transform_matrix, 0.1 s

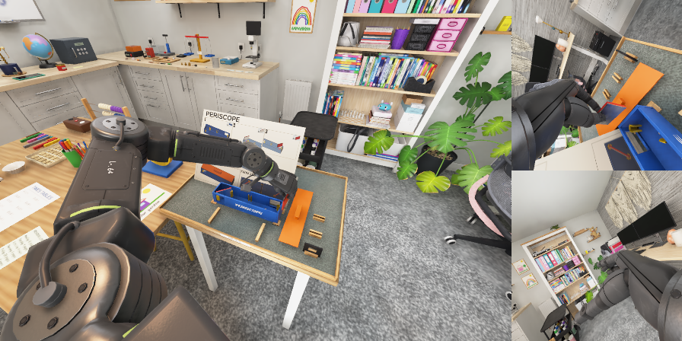R 432 -371 366, 62 77 -15, 77 -56 31, 81, tips 13 -10 103, 18 89 104, 3 90 105, -11 90 102, -24 88 86. L 529 265 121, 37 9 -92, -26 96 -2, 0, tips 12 -34 105, 13 -48 106, 5 -37 58, -8 -35 51, -18 -33 46. Base. Head 40 39. Camera 118 55 596, 60 49 -63, 64 -77 0
right matrix: -0.151 0.767 0.623 0.432 0.309 -0.562 0.767 -0.371 0.939 0.309 -0.152 0.366; gripper: 0.081; thumb: 0.013 -0.010 0.103; index: 0.018 0.089 0.104; middle: 0.003 0.090 0.105; ring: -0.011 0.090 0.102; little: -0.024 0.088 0.086
left matrix: -0.890 -0.265 0.372 0.529 -0.252 0.964 0.085 0.265 -0.381 -0.018 -0.924 0.121; gripper: 0.000; thumb: 0.012 -0.034 0.105; index: 0.013 -0.048 0.106; middle: 0.005 -0.037 0.058; ring: -0.008 -0.035 0.051; little: -0.018 -0.033 0.046
base: 0.000 0.000 0.000
head: 0.691 0.684

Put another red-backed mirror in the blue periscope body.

right matrix: -0.151 0.767 0.623 0.432 0.308 -0.563 0.767 -0.371 0.939 0.308 -0.152 0.366
left matrix: -0.918 0.059 0.392 0.518 0.044 0.998 -0.046 0.282 -0.393 -0.024 -0.919 0.120; thumb: 0.013 -0.041 0.103; index: 0.014 -0.041 0.103; middle: 0.005 -0.036 0.058; ring: -0.008 -0.035 0.050
head: 0.689 0.684
